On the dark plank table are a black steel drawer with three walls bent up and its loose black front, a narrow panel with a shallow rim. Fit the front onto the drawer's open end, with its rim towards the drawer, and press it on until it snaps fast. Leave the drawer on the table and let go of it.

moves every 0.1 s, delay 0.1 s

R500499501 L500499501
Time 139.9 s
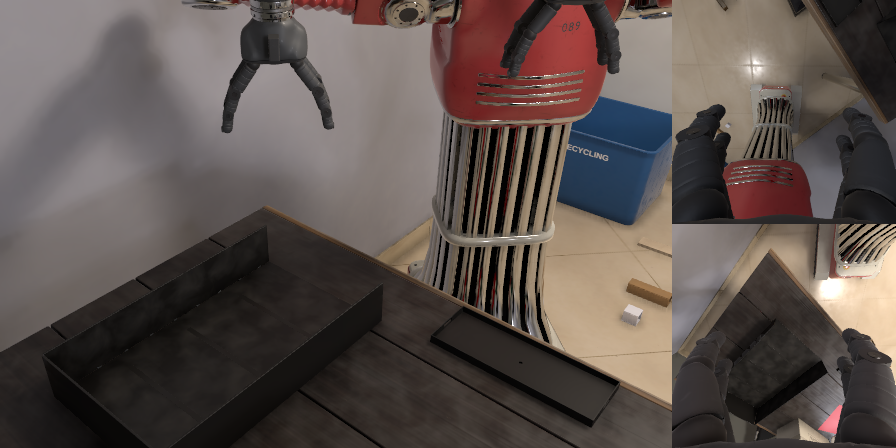C533 R476608482500600500600500508126t518426647i518574647m482574647r482426647e443574553 L579590492500600500400500492126t518574647i518426647m482426647r482574647e660545503

R507502497499498501500t500504500i500496500m500496500r500504500 L505499503
R518508491498495503500t500507500i500493500m500493500r500507500 L513499507
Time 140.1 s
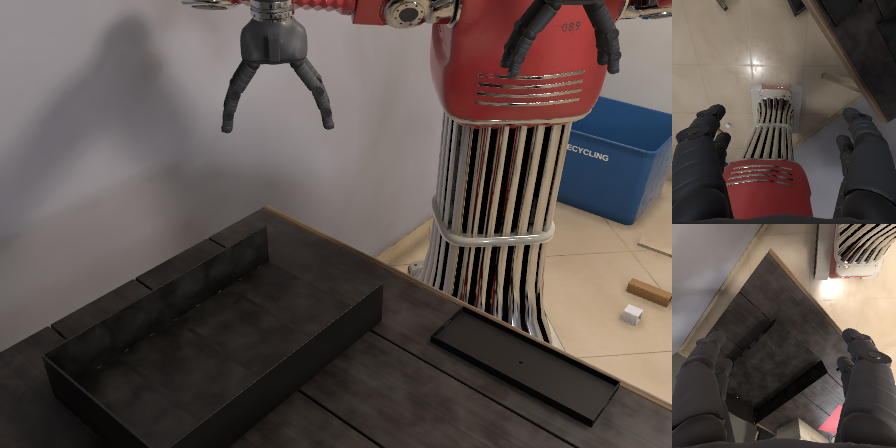C533 R476608482500600500600500508126t518426647i518573647m482573647r482427647e443574553 L580590492500600500400500492126t518574647i518426647m482426647r482574647e660545503

R530514484497492506500t500510500i500491500m500491500r500509500e507488479 L525498511
R539518479497490507500t500510500i500490500m500490500r500510500 L534498515
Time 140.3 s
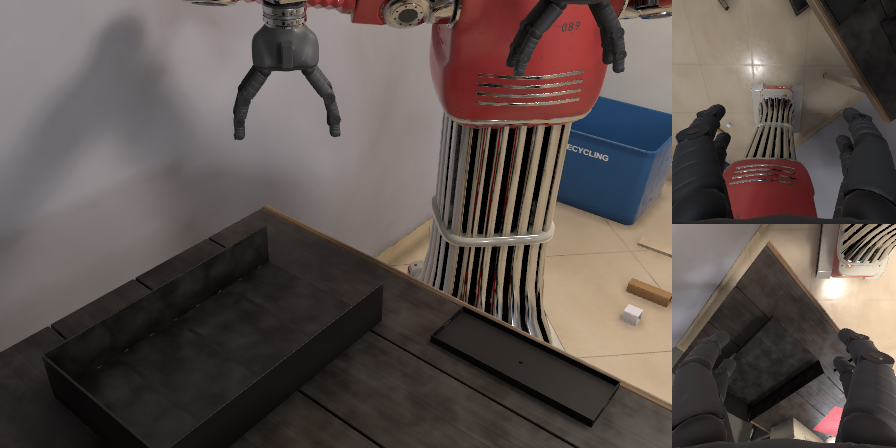C533 R481610479497600498599504513120t518432647i518568647m482568647r482432647e444572551 L583590494500600500400500492126t518574647i518426647m482426647r482574647e662545503

R544520477496490507500t500508500i500490500m500490500r500510500 L538499517
R544519476496490506500t500506500i500490500m500490500r500510500 L539499518
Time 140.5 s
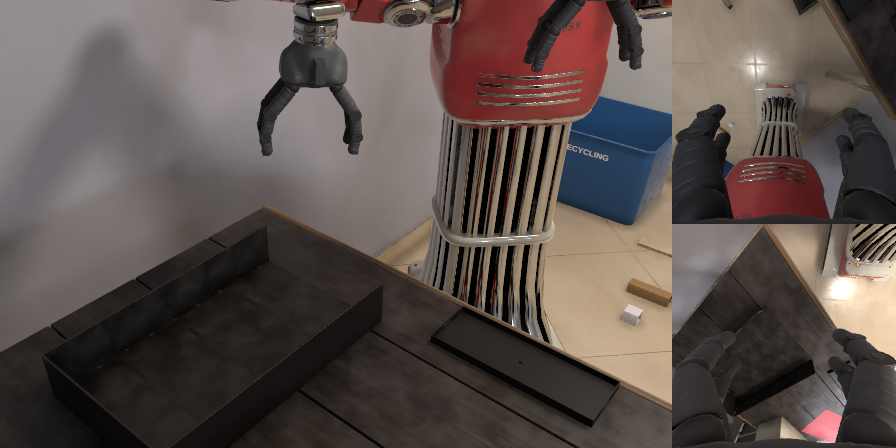C533 R490615474491600496597510521107t518439647i518561647m482561647r482439647e446568545 L591590497500600500400500492126t518574647i518426647m482426647r482574647e670545504

R543519477496490506500t500505500i500489500m500489500r500511500 L539498518
R544519476496491506500t500506500i500489500m500489500r500511500 L539498517
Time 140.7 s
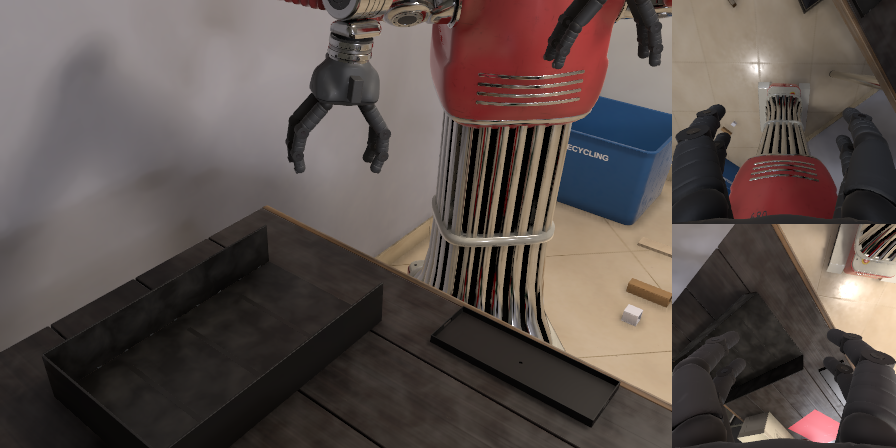C533 R499620469487599493595515528097t518443647i518555647m482555647r482445647e451563536 L600590501500600500400500492126t518574647i518426647m482426647r482574647e678546507

R544518476496491506500t500507500i500489500m500489500r500511500e532481459 L533499515
R544519476496491505500t500508500i500489500m500489500r500511500e535484460 L525499512
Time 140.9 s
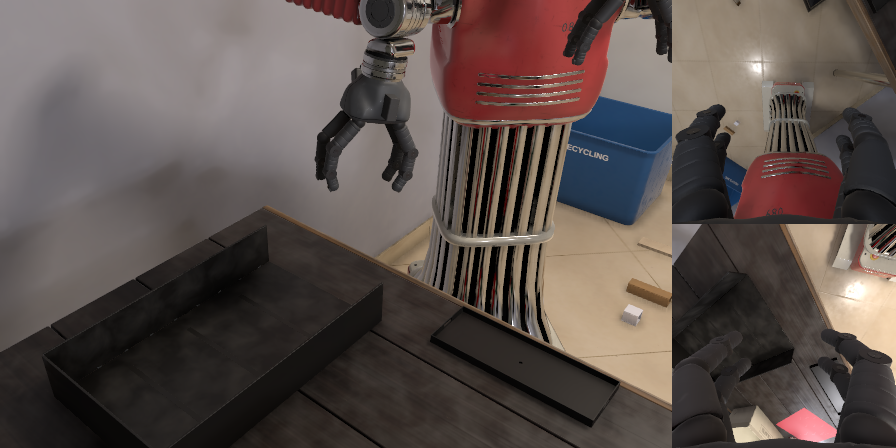C533 R509624464482598489592520534086t518447647i518548647m482548647r482452647e457559527 L608590505500600500400500492126t518574647i518426647m482426647r482574647e687547510

R543519476496491505500t500508500i500489500m500489500r500511500 L515499508
R543520476496491506500t500508500i500496500m500496500r500504500 L506499504
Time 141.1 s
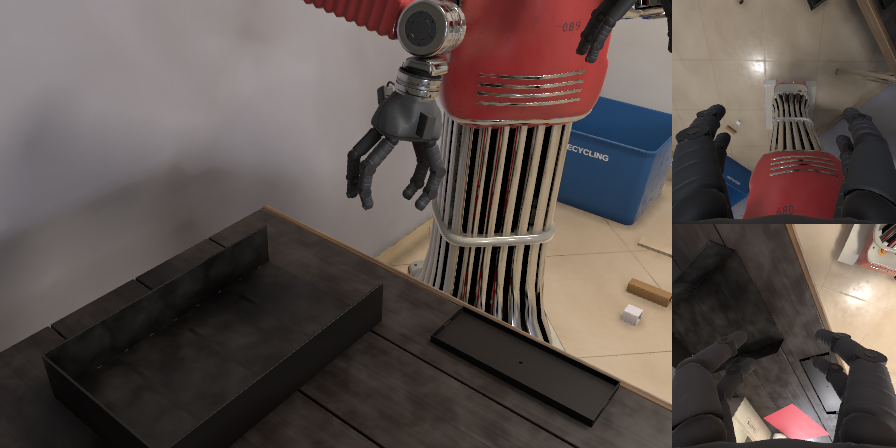C533 R519629458479597485588525539074t518452647i518541647m482541647r482459647e465555518 L613590507500600500400500492126t518574647i518426647m482426647r482574647e692548512

R543520476496491506500t500508500i500495500m500495500r500505500
R542521477496491505500t500508500
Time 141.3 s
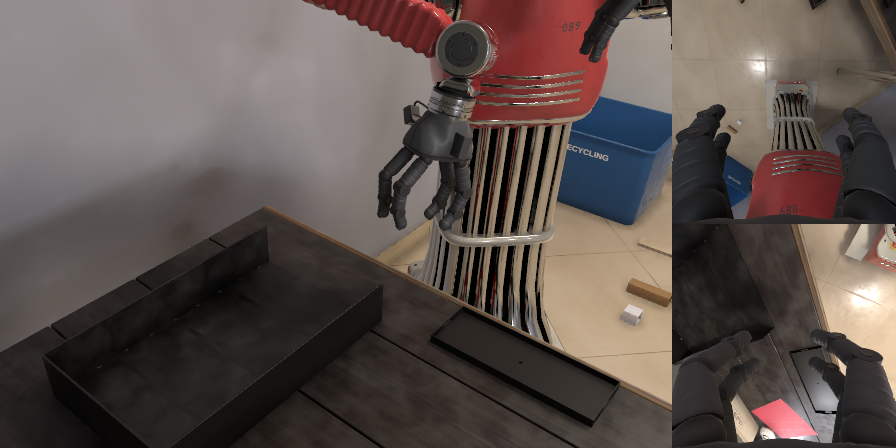C533 R528634453475595481584531545065t518457647i518538647m482538647r482462647e474554509 L614590507500600500400500492126t518574647i518426647m482426647r482574647e694548513

R542522477496491505500t500504500e547505468
R541522477496491506500e549507471
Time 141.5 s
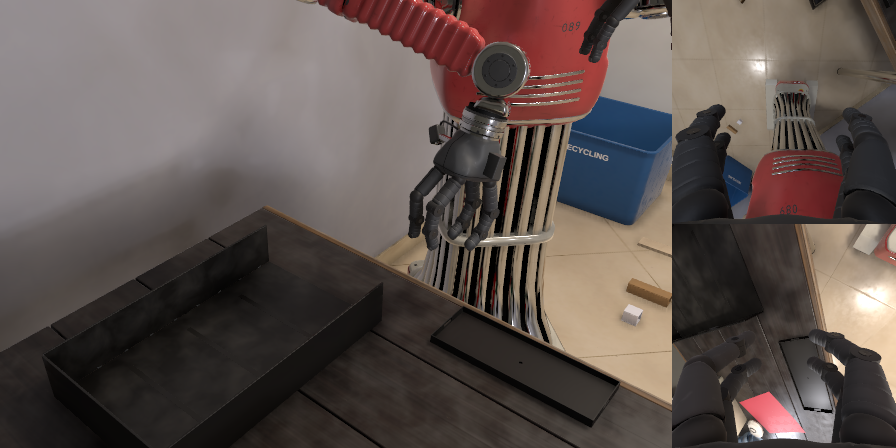C533 R538639447473594477579535550058t518462647i518536647m482536647r482464647e484555501 L614590507500600500400500492126t518574647i518426647m482426647r482574647e694548513

R541523478496490506500t500504499i500493499m500493499r500507499e548513474
R540525478496490506500t500503500i500500499m500500499r500500499e547515478
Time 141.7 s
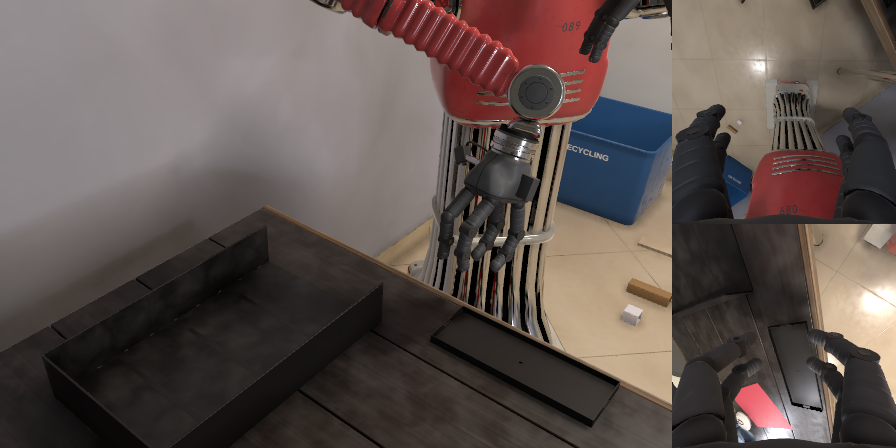C533 R547644442470591473574540554057t518463647i518535647m482535647r482465647e495557495 L614590507500600500400500492126t518574647i518426647m482426647r482574647e694548513

R539527479496490506500i500501500m500501500r500499500
R538528479496490506500i500503500m500503500
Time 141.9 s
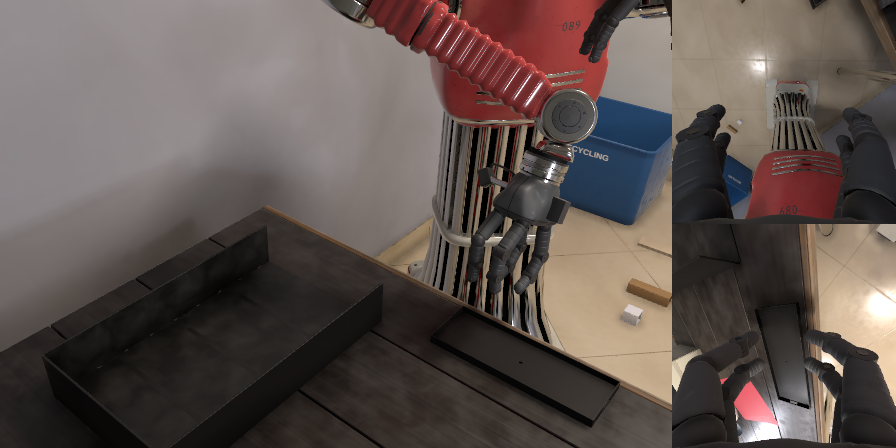C533 R555650437468589468568545558052t518465647i518533646m482533646r482467646e506560490 L614590507500600500400500492126t518574647i518426647m482426647r482574647e694548513

R532526483497490506500
R522519488497492505500
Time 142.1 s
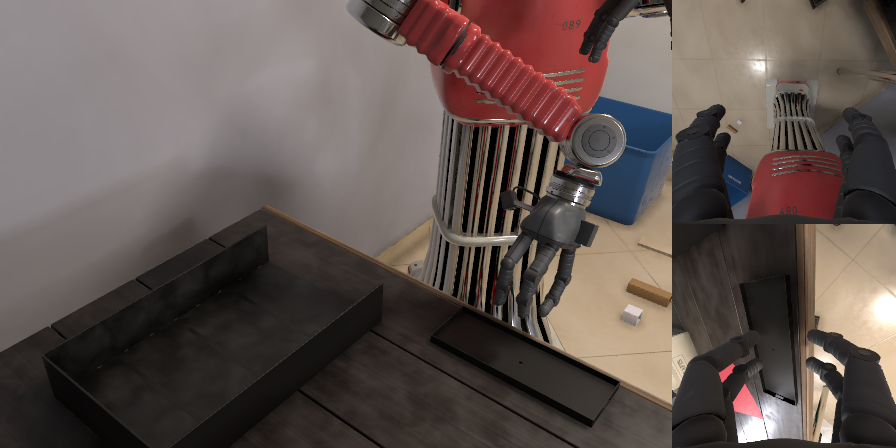C533 R564657432466587464561549562053t518465647i518534647m482534647r482466647e516565486 L614590507500600500400500492126t518574647i518426647m482426647r482574647e694548513

R512510493497496503500
R505503498
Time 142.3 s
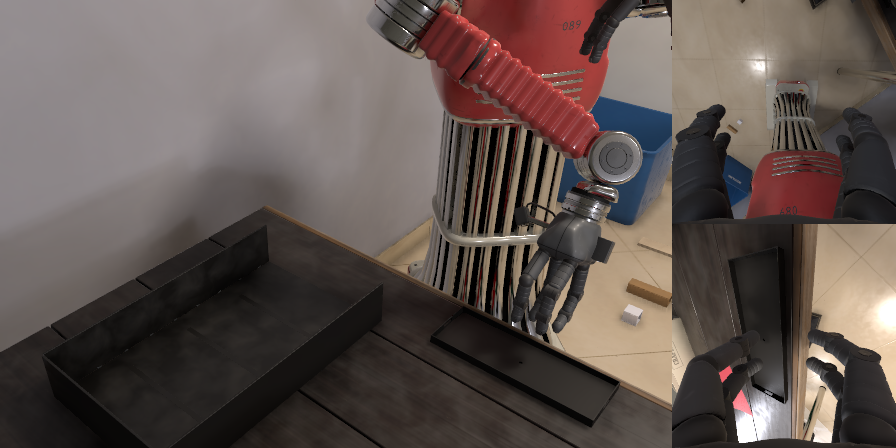C533 R568661430465585461556553564054t518465647i518535646m482535646r482466647e523569485 L614590507500600500400500492126t518574647i518426647m482426647r482574647e694548513

R500499500
hold
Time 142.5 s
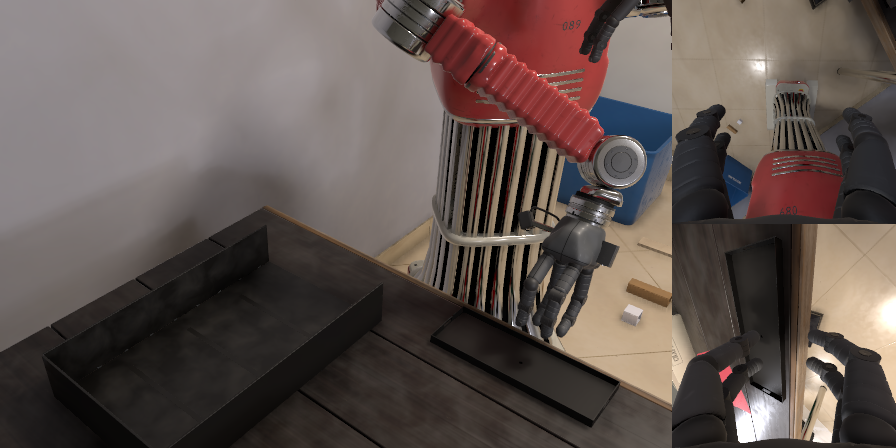C533 R569661430465585460555553564054t518465647i518535646m482535646r482466647e525570484 L614590507500600500400500492126t518574647i518426647m482426647r482574647e694548513

hold
hold
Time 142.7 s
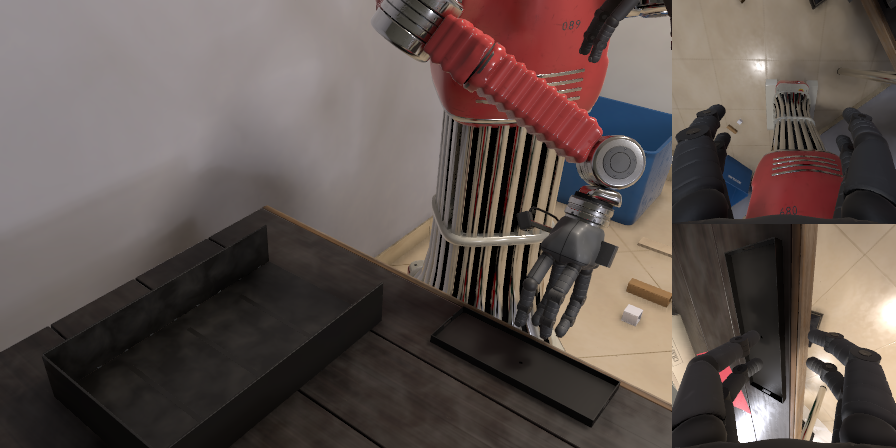C533 R568661430465585460555553564054t518465647i518535646m482535646r482466647e525570484 L614590507500600500400500492126t518574647i518426647m482426647r482574647e694548513

L500498501
R499497501 L500497501
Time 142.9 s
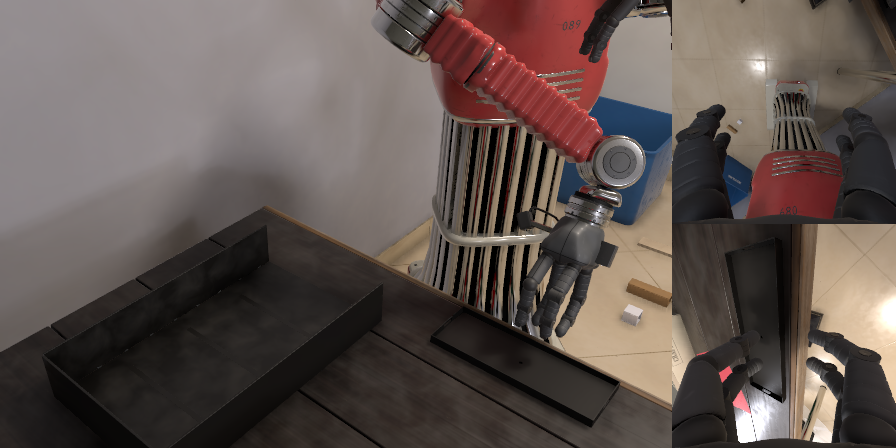C533 R569661430465585460556553564054t518465647i518535646m482535646r482466647e525570484 L614590507500600500400500492126t518574647i518426647m482426647r482574647e694548513

hold
R500497501 L500498502
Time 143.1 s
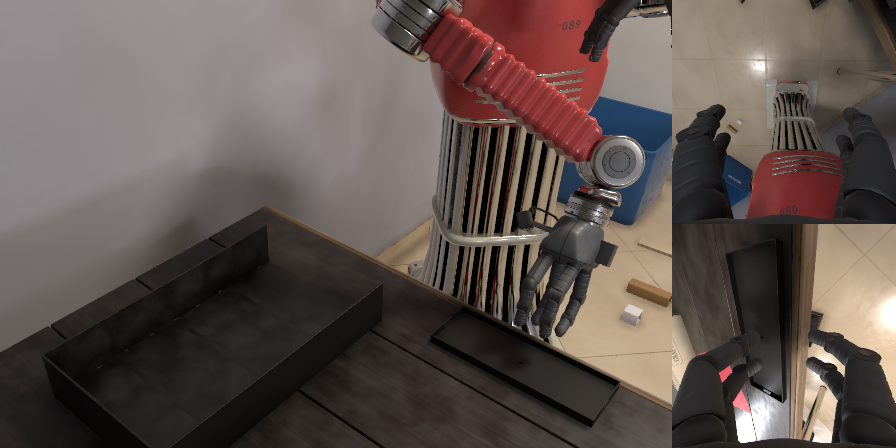C533 R568661430465585460556553564054t518465647i518535646m482535646r482466647e525570484 L614590507500600500400500492126t518574647i518426647m482426647r482574647e694548513

hold
hold
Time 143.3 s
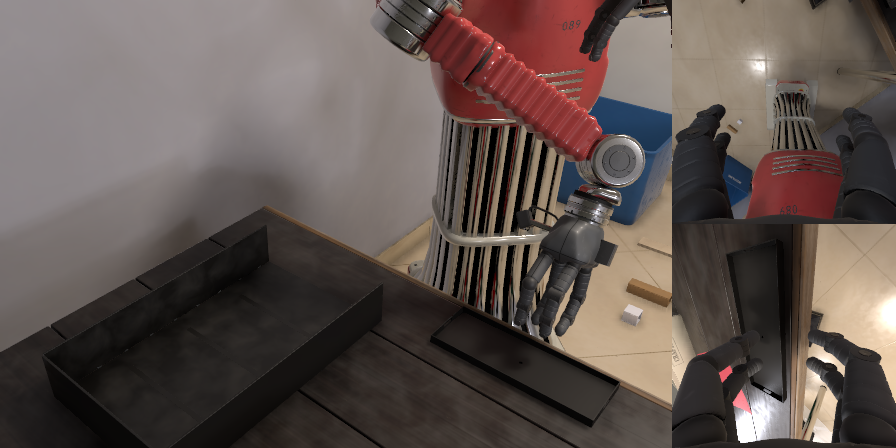C533 R568661430465585460556553564054t518465647i518535646m482535646r482466647e525570484 L614590507500600500400500492126t518574647i518426647m482426647r482574647e694548513

hold
R500501500
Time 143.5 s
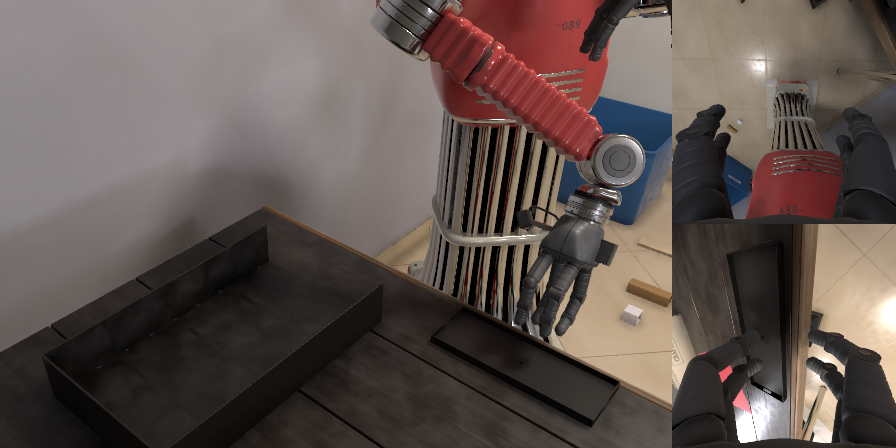C533 R568661430465585460556553564054t518465647i518535646m482535646r482466647e525570484 L614590507500600500400500492126t518574647i518426647m482426647r482574647e694548513

R500503499
R499504499
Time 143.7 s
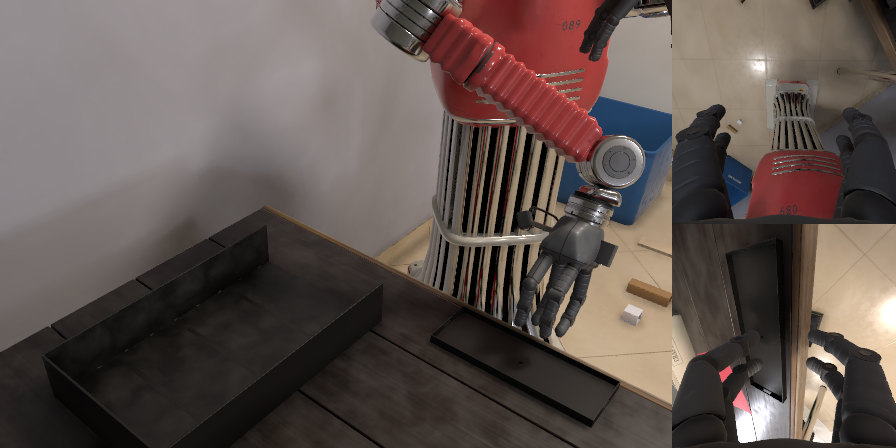C533 R568661430465585460556553564054t518465647i518535646m482535646r482466647e525570484 L614590507500600500400500492126t518574647i518426647m482426647r482574647e694548513

R499504499
R500504499
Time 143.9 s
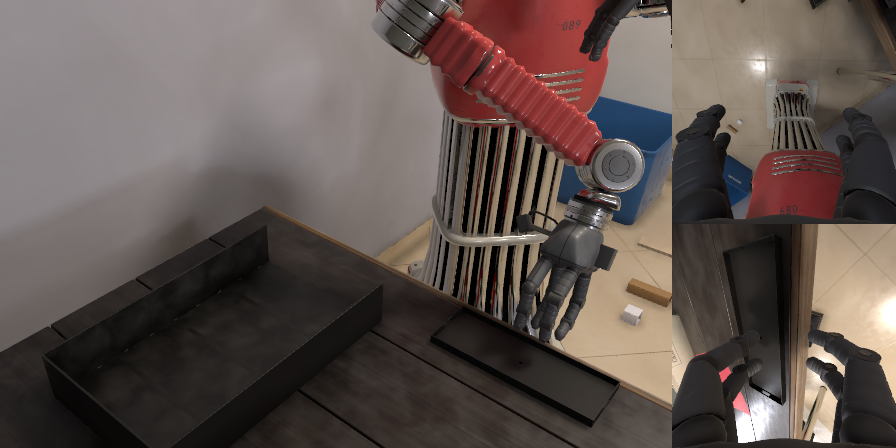C533 R568663429465585460556553564054t518465647i518535646m482535646r482466647e525571484 L614590507500600500400500492126t518574647i518426647m482426647r482574647e694548513

R500504499
R500503499
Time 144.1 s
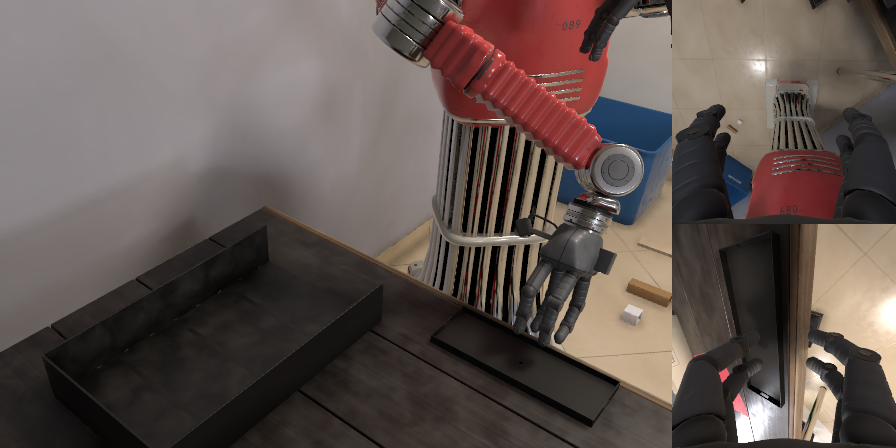C533 R568664429465585460556553564054t518465647i518535646m482535646r482466647e525572484 L614590507500600500400500492126t518574647i518426647m482426647r482574647e694548513

R500504499
R500504499
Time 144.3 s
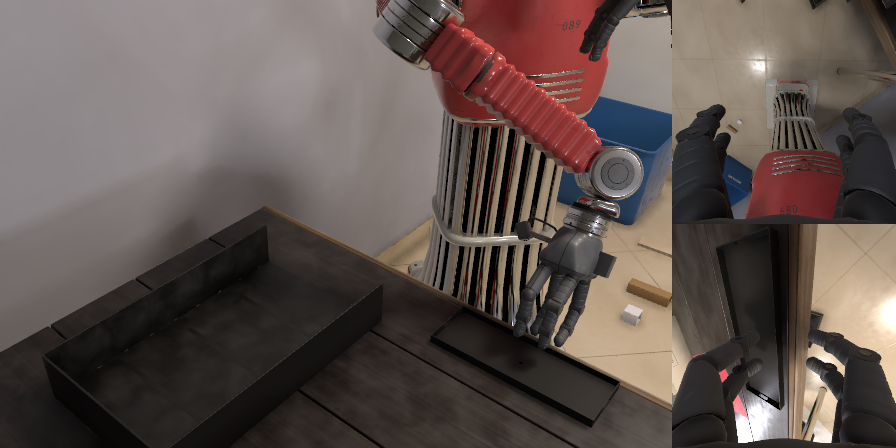C533 R568665428465585460556553564054t518465647i518535646m482535646r482466647e526573484 L614590507500600500400500492126t518574647i518426647m482426647r482574647e694548513

R500504500
R500504501
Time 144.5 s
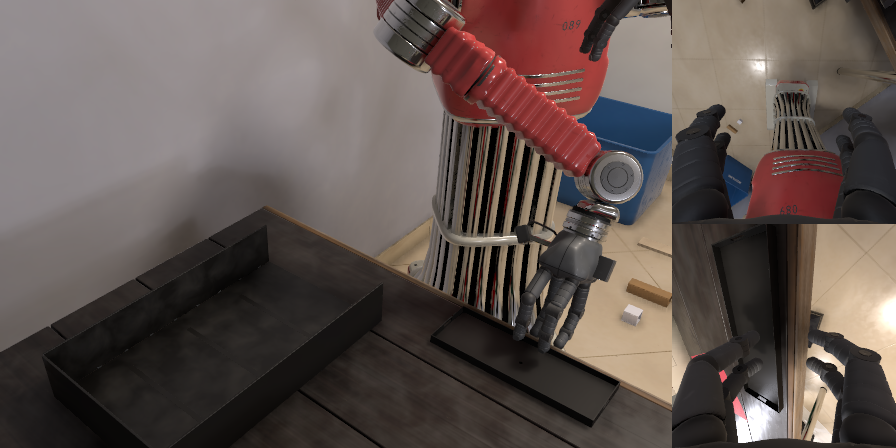C533 R568666428465585460556553564054t518465647i518535646m482535646r482466647e526574484 L614590507500600500400500492126t518574647i518426647m482426647r482574647e694548513

R500504501
R500504501
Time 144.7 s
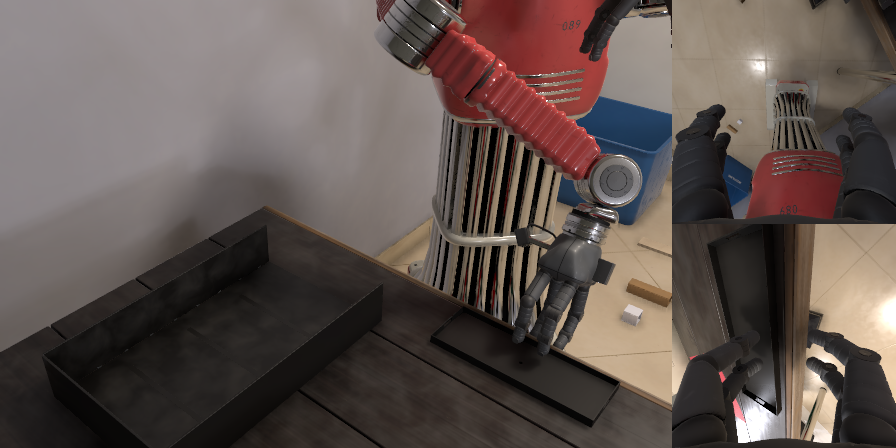C533 R568668428465585460556553564054t518465647i518535646m482535646r482466647e526575484 L614590507500600500400500492126t518574647i518426647m482426647r482574647e694548513

R500504501
R500504501
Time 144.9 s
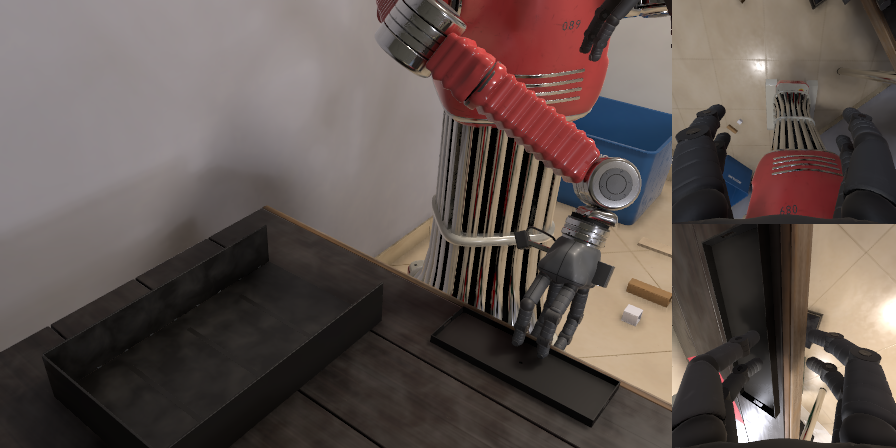C533 R568669428465585460556553564054t518465647i518535646m482535646r482466647e526575484 L614590507500600500400500492126t518574647i518426647m482426647r482574647e694548513

R500504501
R500504501
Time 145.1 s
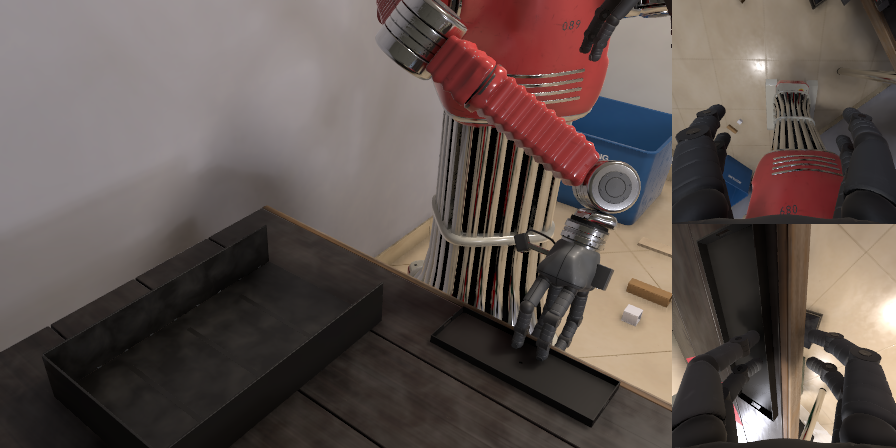C533 R568670428465585460556553564054t518465647i518535646m482535646r482466647e527576484 L614590507500600500400500492126t518574647i518426647m482426647r482574647e694548513

R500498501
hold
